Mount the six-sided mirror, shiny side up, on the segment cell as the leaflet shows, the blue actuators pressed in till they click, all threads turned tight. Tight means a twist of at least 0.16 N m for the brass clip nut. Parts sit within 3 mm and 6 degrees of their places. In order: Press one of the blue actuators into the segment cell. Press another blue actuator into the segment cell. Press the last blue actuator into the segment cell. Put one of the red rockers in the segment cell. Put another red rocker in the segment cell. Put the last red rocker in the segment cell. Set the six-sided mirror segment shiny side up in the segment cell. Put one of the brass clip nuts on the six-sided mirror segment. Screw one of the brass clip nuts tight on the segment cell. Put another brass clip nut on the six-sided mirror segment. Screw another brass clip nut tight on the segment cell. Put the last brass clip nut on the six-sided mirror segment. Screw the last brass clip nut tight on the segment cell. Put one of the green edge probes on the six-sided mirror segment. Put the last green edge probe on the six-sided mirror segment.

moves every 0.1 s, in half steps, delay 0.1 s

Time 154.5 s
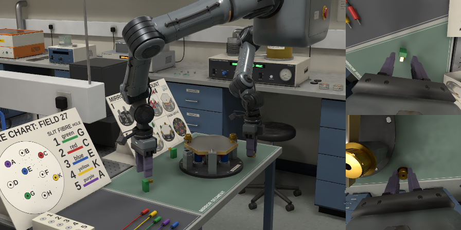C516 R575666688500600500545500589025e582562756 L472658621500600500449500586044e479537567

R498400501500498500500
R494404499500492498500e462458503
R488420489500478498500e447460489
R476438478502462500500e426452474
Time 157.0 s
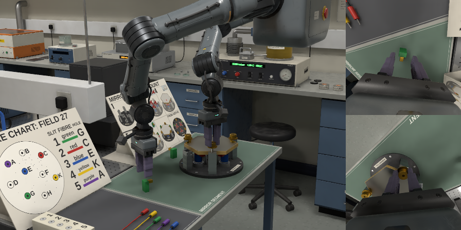C516 R532644649500600500415500447025e542541714 L472658621500600500449500586044e479537567

R500506500
R500510498
R500514498
R500514500
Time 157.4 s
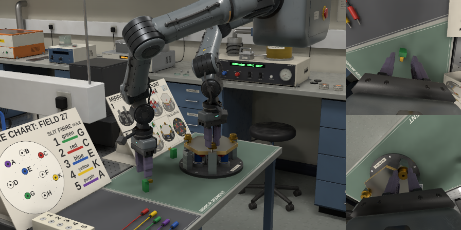C516 R532645649500600500415500447025e543542714 L472658621500600500449500586044e479537567

R502514500
R500512500
R500508500
hold
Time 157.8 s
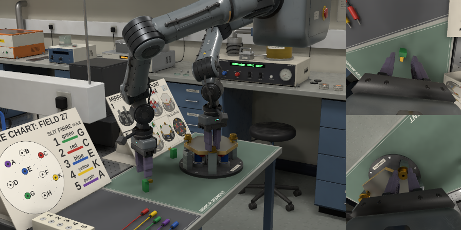C516 R533648649500600500415500447025e543544713 L472658621500600500449500586044e479537567

hold
R500502500500550500500
R500504500500598500500
R500502500500616500500
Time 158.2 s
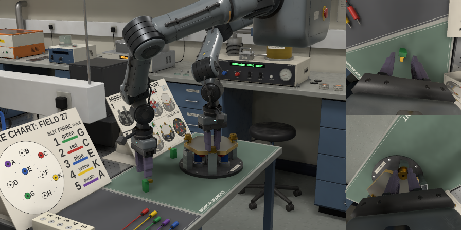C516 R533648649500600500405500470025e544545714 L472658621500600500449500586044e479537568

R500502500500618500500
R500502500500618500500
R500502500500618500500e520530503
R500504500500618500500e510516500
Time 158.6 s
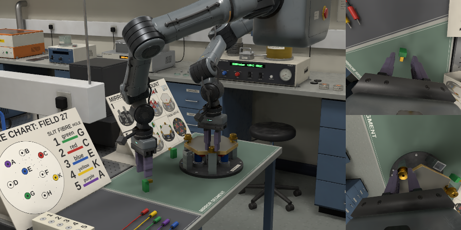C516 R533648649500600500416500555025e549554716 L472658621500600500449500586044e479537567

R500504500500618500500e502504499
R500504500500618500500e498498500
R500504498500618500500e502506499
R500504498500618500500e502506499
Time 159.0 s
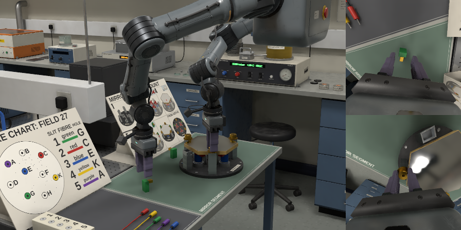C516 R533648649500600500490500599025e550555716 L472658621500600500449500586044e479537568

R500502498500618500500e500500500
R500504498500618500500e500502498
R500504498500618500500e500500500
R500504498500618500500e498496500
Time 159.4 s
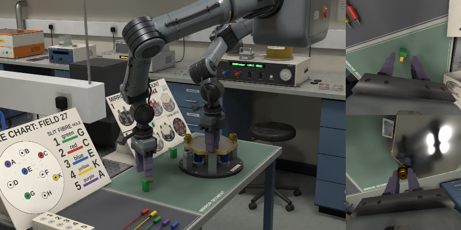C516 R533648649500600500571500571025e550556716 L472658621500600500449500586044e479537568

R500504498500618500500e504506501
R500504498498618500500e504506501
R500502498498618500500e500500500
R500502498500618500500e500502498
